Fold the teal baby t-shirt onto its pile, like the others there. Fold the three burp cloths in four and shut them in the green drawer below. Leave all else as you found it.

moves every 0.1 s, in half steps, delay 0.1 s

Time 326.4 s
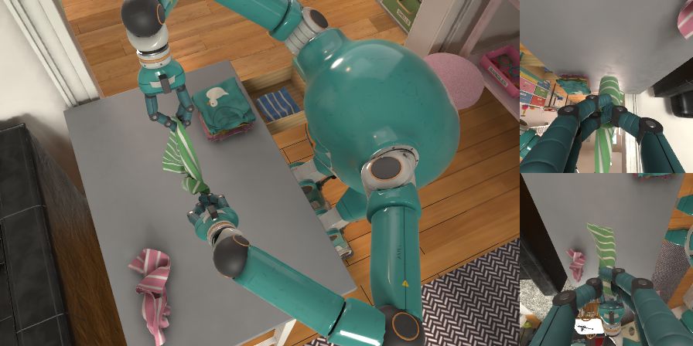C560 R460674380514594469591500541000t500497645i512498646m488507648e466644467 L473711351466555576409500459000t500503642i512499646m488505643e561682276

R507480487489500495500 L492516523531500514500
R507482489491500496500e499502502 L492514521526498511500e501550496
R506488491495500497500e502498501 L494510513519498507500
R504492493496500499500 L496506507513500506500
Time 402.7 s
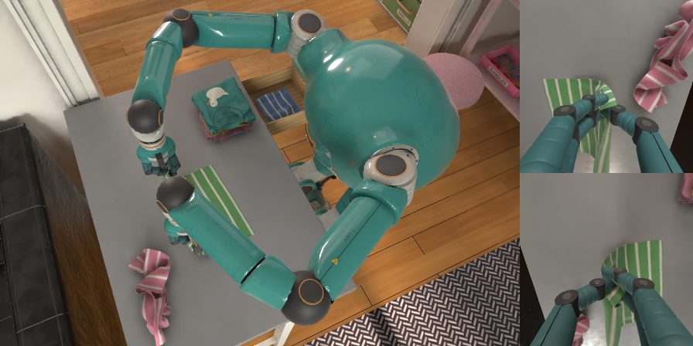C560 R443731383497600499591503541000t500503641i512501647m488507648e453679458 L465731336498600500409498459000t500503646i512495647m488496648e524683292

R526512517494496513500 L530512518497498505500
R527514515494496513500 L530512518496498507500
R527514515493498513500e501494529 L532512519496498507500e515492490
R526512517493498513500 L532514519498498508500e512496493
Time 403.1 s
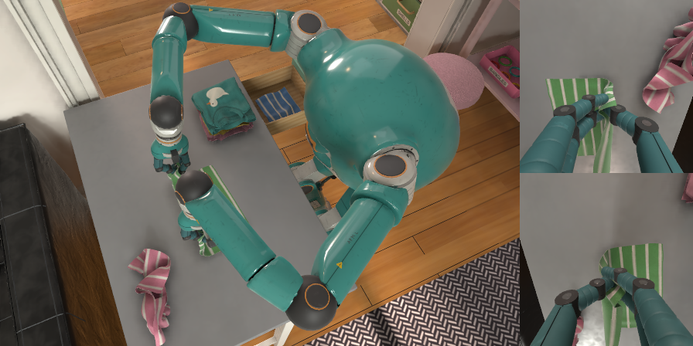C560 R449734386488599494589513543000t500503641i512501647m488507648e453678465 L471734340493600496410492457000t500503646i512495647m488496648e527683290

R526512517492496514500 L532512521497496510500e510500494
R525514515494496513500 L532512519496496509500
R523514514494498513500 L532512519496498509500
R521514514492498514500 L532514519496498507500
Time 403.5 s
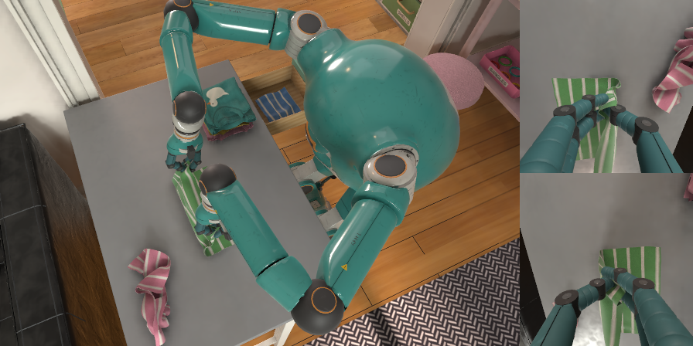C560 R454737390478597489586525544000t500503641i512501647m488506648e453678470 L477736344486599493412484456000t500503646i512495647m488496648e529683288

R521514514492498514500 L530516520496498507500
R519516513493498513500 L528518520496498509500
R519518513493498513500 L528520518496498509500
R519520513493498513500 L526522517496496509500
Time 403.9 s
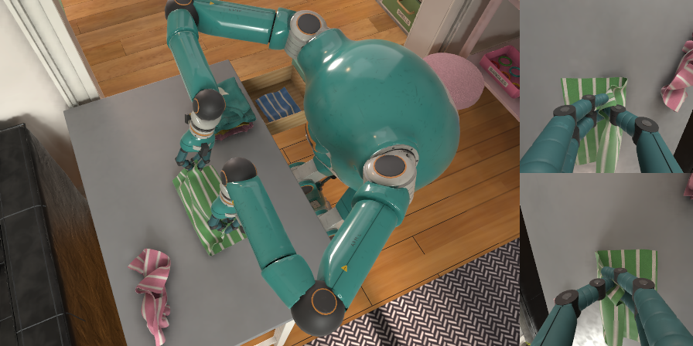C560 R458741393467593482582538543000t500503641i512501647m488506648e453680473 L484740349479597489414476455000t500503645i512495647m488496648e529685288

R520522511492498514500 L526524517494496509500
R518524511494498515500 L525526515494498509500
R518526511494498515500 L523528514496500509500
R518530511493498513500 L522528512496498509500
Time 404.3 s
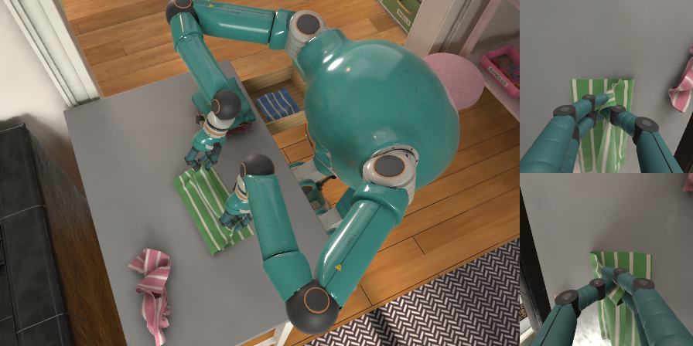C560 R462745395459588478578547542000t500503641i512501647m488506648e453684474 L489745351473595485417469454000t500502645i512495647m488496648e526688290

R516530508493498513500 L518528511496498507500
R513528507493498511500e499518498 L514526510497500505500
R509522504496498509500e499514496 L510520511497502505500e491582512
R505514503 L507514506499500504500e507638512
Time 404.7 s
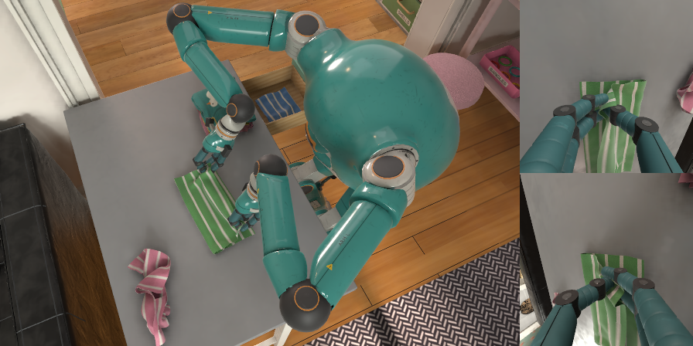C560 R464751397452583473573556540000t500503641i512501647m488506648e453688473 L492751354468593482419463455000t500502645i512495647m488496648e524697292

R504508501499500502500 L505508497e514608508
L502502494500498500500e509544504
Le501510502
hold
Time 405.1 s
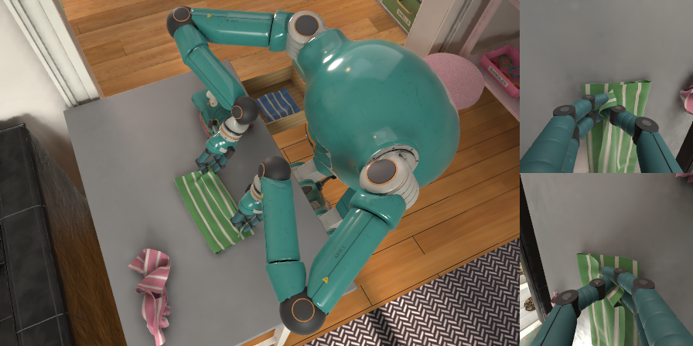C560 R465752397450582472572557540000t500503641i512501647m488506648e453689473 L493752354467593482419463455000t500502645i512495647m488496648e526711293

hold
hold
hold
R498500501
hold
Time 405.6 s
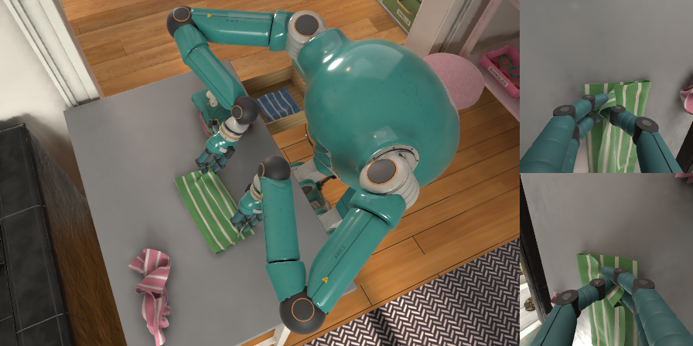C560 R465752397450582472572557540000t500503641i512501647m488506648e453689473 L493752354467593482419463455000t500502645i512495647m488496648e526711293

hold
hold
hold
hold
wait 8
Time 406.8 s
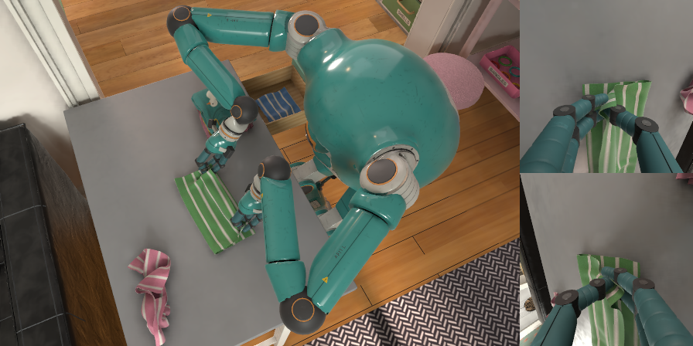C560 R465752397450582472572557540000t500503641i512501647m488506648e453689473 L493752354467593482419463455000t500502645i512495647m488496648e526711293

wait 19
R502500501t500513492i500483490m500480489 L501500502t500479487i500517491m500519489e496490499
R502498501501500498500t500498499i500498496m500494494 L501498502501500498500t500495495i500503496m500504495e497484497
R503498503502500494500t500480504i500512500m500511498 L503498503502500494500t500515499i500488499m500487498e497478497
R505496503504500493500t500473504i500517500m500513498 L506498502502500492500t500521500i500483500m500482499e497476495
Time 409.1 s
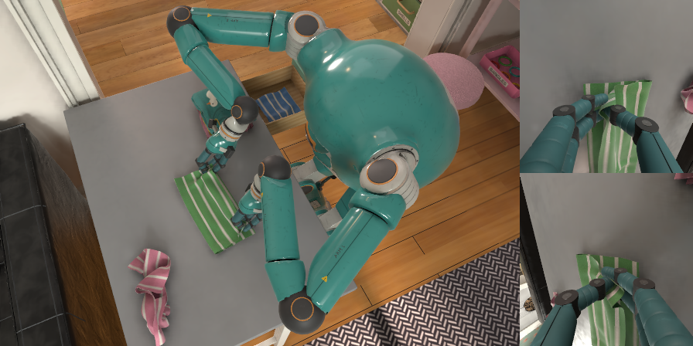C560 R465752397451583472572556540000t500502640i512502646m488507647e453689474 L493752354468593482419464455000t500503644i512494646m488495647e525708293

R505496503504500493500t500472505i500522501m500517500 L507496504504500493500t500523501i500482501m500481500e499480496
R507496504503500495500t500485501i500515500m500511500 L507496504504500493500t500512501i500490501m500489501e499482496
R505496503503500495500t500496500i500507500m500505500 L505496503504500493500t500503501i500497501m500496501e499478498
R507498504504500493500t500501500m500501500 L505498503504500493500e501480496
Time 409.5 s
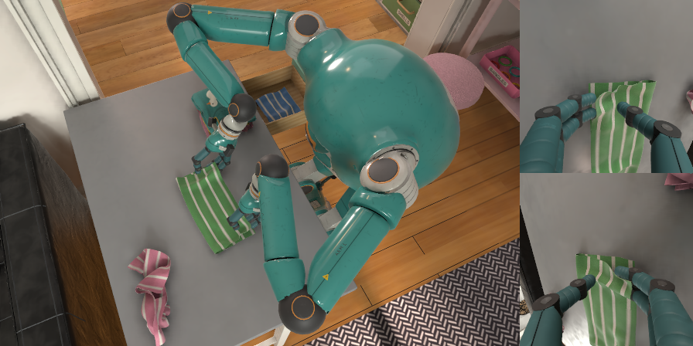C560 R467751398456586475575551542032t500474645i512523646m488523646e453687474 L495751355473595485417469454032t500525645i512476646m488477646e525704292

R505496503502500492500 L505496503504500493500i500501500m500501500
R506496502502500492500 L506496502502500492500
L504498501502500494500
R501496502503500497500 L504498501501500496500
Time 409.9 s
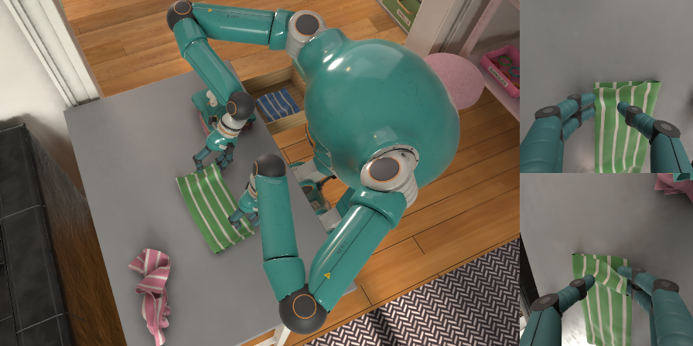C560 R468751399460589476578546543031t500475645i512523646m488524646e453686475 L496751356478597487415475453030t500524646i512477647m488477647e525702291

R505488503504500493500 L505494503503500495500
R507476506506500487500 L507486504504500491500
R505464505509500480500 L505472503506500487500
R500452500513502473500 L503460503507500483500
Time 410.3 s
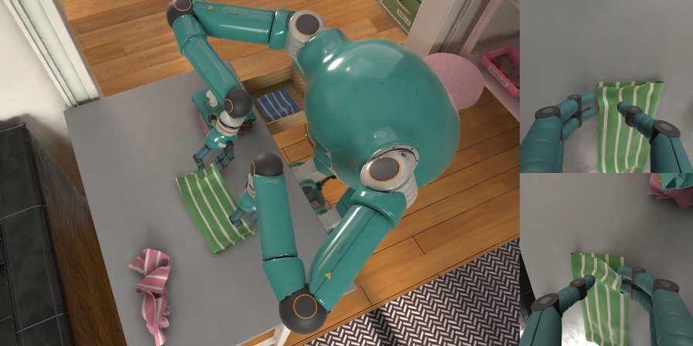C560 R469747400467592479581539544031t500476645i512523646m488524646e453682477 L498749356484598489414481452030t500524646i512477647m488477647e525700291

R493450496514502469500 L495452497507500481500e499462498
R486454492514500471500 L487448493507500483500e501448496
R486468492510498478500 L485456494506500487500e501456498
R489480493506500487500 L489470495504500493500e503478497
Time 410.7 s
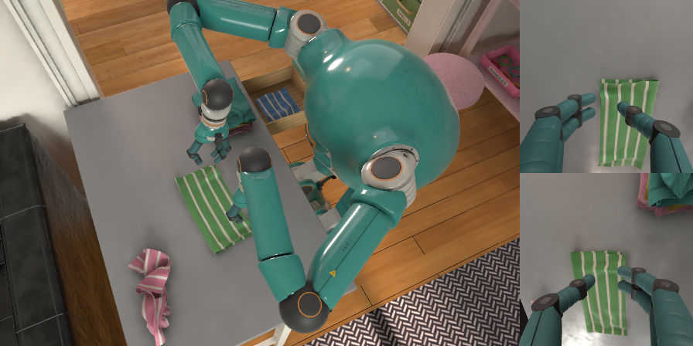C560 R468737399487599489587517547031t500476645i512523646m488523646e454677476 L496738356496600494413493452030t500524646i512477647m488477647e525691291

R493490496 L493486496e503492497
R496496499501500498500 Le503494497
hold
hold
